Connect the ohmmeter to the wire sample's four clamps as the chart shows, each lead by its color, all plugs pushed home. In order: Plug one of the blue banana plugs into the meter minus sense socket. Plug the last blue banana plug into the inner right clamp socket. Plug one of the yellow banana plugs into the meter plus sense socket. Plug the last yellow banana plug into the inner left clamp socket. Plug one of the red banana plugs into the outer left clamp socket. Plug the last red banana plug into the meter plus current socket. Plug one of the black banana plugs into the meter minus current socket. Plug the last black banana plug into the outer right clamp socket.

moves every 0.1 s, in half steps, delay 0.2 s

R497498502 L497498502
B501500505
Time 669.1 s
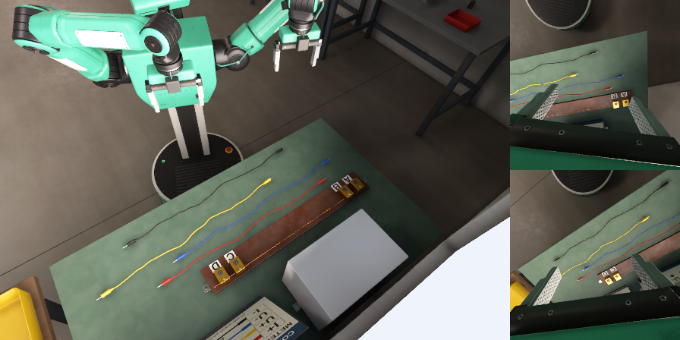C556 R451658409499600500597501523110e363618437 L534661457499600501597500523110e555631544

B504501517
B508502534
B511503548
B514504559
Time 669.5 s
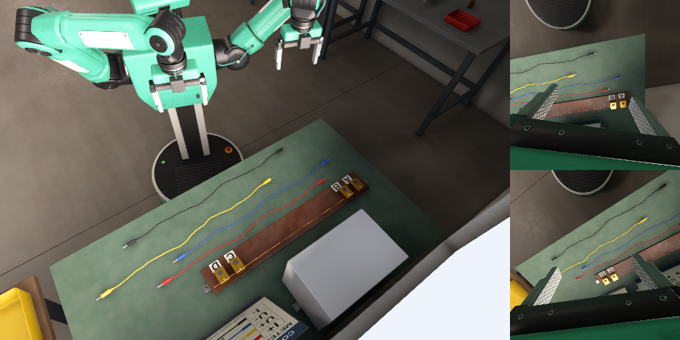C556 R457657409500600500596500528110e369618432 L538661462500600501596500528110e555631550

B515505565
B515505566
B514505562
B512504554
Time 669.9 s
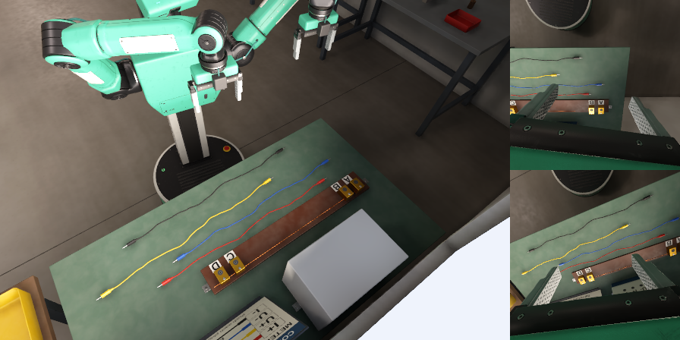C556 R484658414499600500589501546110e392618420 L553661481499600501589501546110e552631570

B509503541
B506501525
B502500510
hold
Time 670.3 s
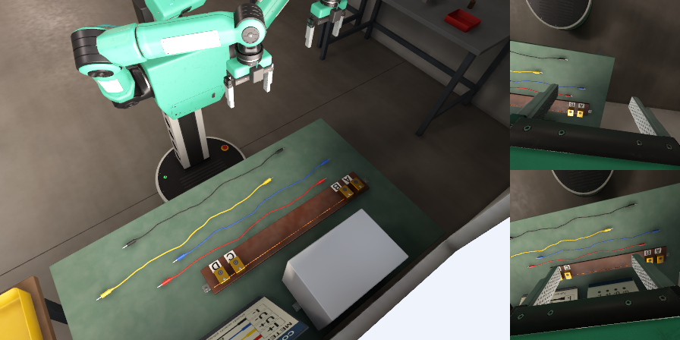C556 R500658420499600500582501557110e408618414 L560661495499600500583501556110e548631584

hold
hold
hold
hold
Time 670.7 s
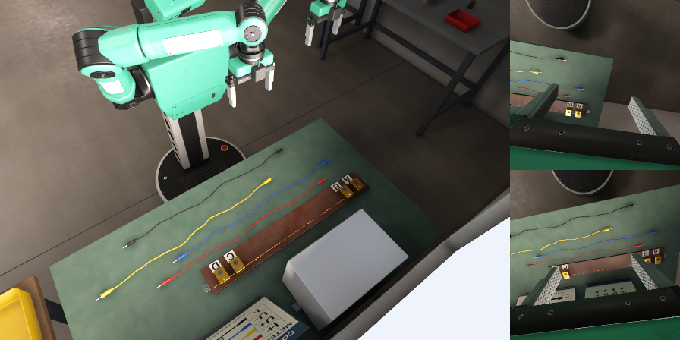C556 R500657420499600500582501557110e409618414 L560661495499600500582500557110e547631584

hold
hold
hold
hold
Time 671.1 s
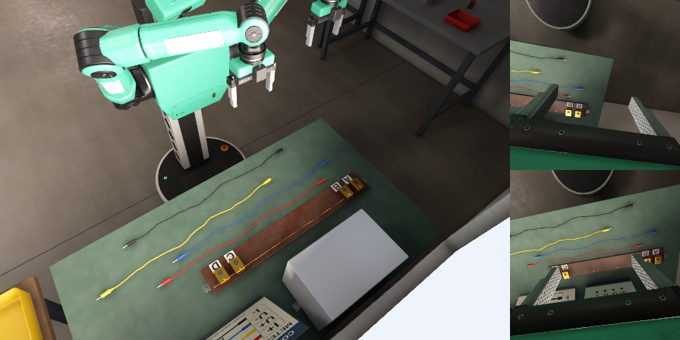C556 R500658420499600500582501557110e409618414 L560661495499600501582501557110e548631584

R515496514507504490460 L503516508496500501460
R534492530517510480460 L511538515491500501460
R556482546530518466460 L522562524485500503460
R573472556540526456460e492516476 L528580529480500503460
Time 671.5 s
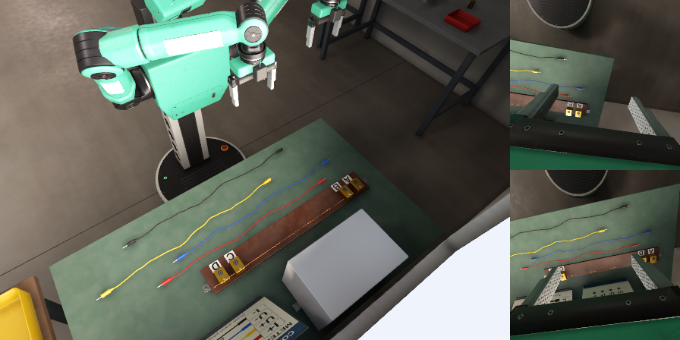C556 R504657423507600506584491554087e409619412 L561665497498600497582503557087e550636587

R573458553545530453462e485514476 L527586530478500504462
R563448546547532456500e481516474 L523580528479500505500
R539454526538524467500 L516556518485500503500
R520466507525516480500 L508532511493500500500
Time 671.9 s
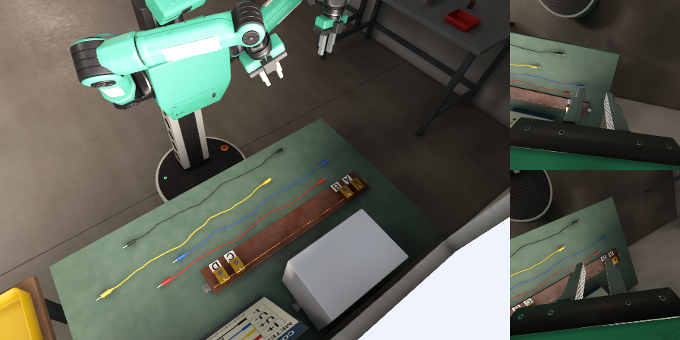C556 R520649434541586531583451526031e406622408 L568684503495598481582515555031e561664599

R511472505517512485500 L503520508496500501500
R509476506515512487500 L504520509496500501500
R512476506516510488500 L506522508494500499500
R514476505516510488500 L504522505494500499500e540606456
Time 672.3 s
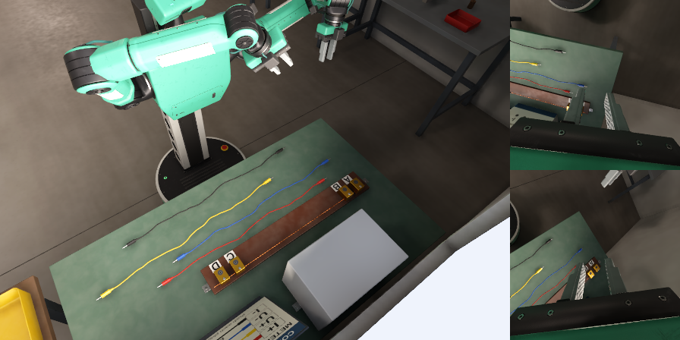C556 R524643436555574538578438508031e404624405 L570690505494597476582519554031e567683598

R514472502518514487500e499506496 L506526508494500502500e526600464
R513458498526518481500e486502491 L509536513492500503500e504592485
R512446496532522479500 L513544521490500503500e492596499
R513442491536524478500 L516550523487500502500e482600503
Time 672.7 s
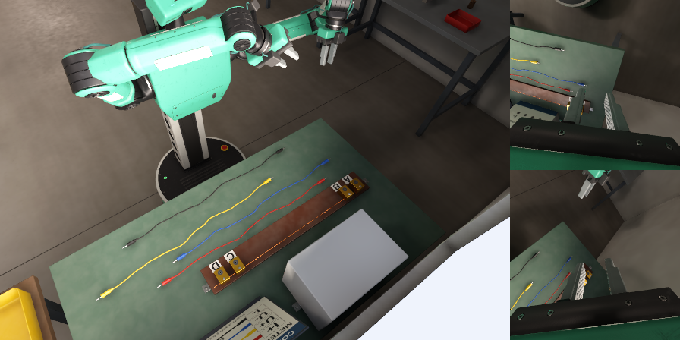C556 R528636436566562542571431490031e401625403 L572696506493595471582522553031e572704591

R516434478546530474500 L518556521485500503500e473598507
R513428461553536471500 L520562520484500502500e462596515
R504436445557538473500 L519564519484500502500e454586521
R498444432560538476500 L519562519484500502500e449574525
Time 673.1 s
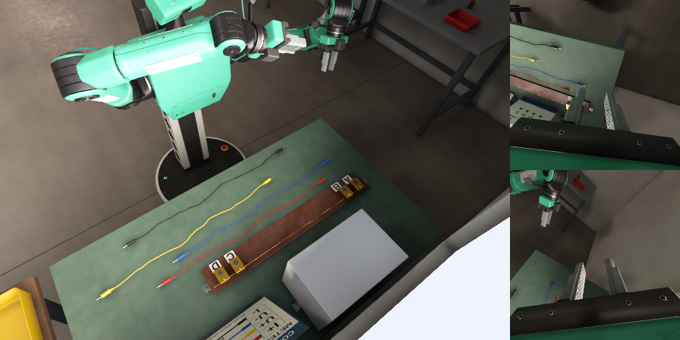C556 R532622431585534541552430451031e395626400 L576709511491591459581530550031e566728593

R493460419560538481500 L519560519484502502500e449572518
R488476409561538482500 L519558519487504502500
R483494401561540482500 L516558515490506500500
R477510393561542485500 L514556512493510498500
